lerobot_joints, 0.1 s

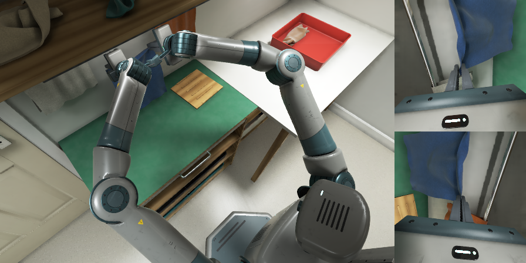R joints 122 18 -102 68 71 -62 -33, 891 -112 330, 86 -1 -51, 51 0 86, 3. L joints 120 14 -99 65 69 -65 -32, 893 76 329, 86 0 -50, -50 0 -86, 9. Torso joints 457. Base. Camera 211 260 903, 38 -35 -85, -67 -74 0
{"right_j1.pos": 122.4, "right_j2.pos": 17.7, "right_j3.pos": -102.3, "right_j4.pos": 67.6, "right_j5.pos": 71.3, "right_j6.pos": -62.4, "right_j7.pos": -32.5, "right_grip.pos": 2, "left_j1.pos": 120.4, "left_j2.pos": 14.3, "left_j3.pos": -98.8, "left_j4.pos": 65.4, "left_j5.pos": 68.5, "left_j6.pos": -64.6, "left_j7.pos": -31.6, "left_grip.pos": 7, "t1.pos": 456.8, "forward.pos": 0.0, "left.pos": 0.0, "turn_left.pos": 0.0}

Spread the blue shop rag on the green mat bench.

{"right_j1.pos": 122.0, "right_j2.pos": 19.5, "right_j3.pos": -103.1, "right_j4.pos": 72.7, "right_j5.pos": 68.7, "right_j6.pos": -62.3, "right_j7.pos": -28.2, "right_grip.pos": 2, "left_j1.pos": 119.9, "left_j2.pos": 16.0, "left_j3.pos": -99.5, "left_j4.pos": 70.4, "left_j5.pos": 66.2, "left_j6.pos": -64.7, "left_j7.pos": -27.7, "left_grip.pos": 3, "t1.pos": 456.9, "forward.pos": 0.1, "left.pos": 0.1, "turn_left.pos": 0.0}
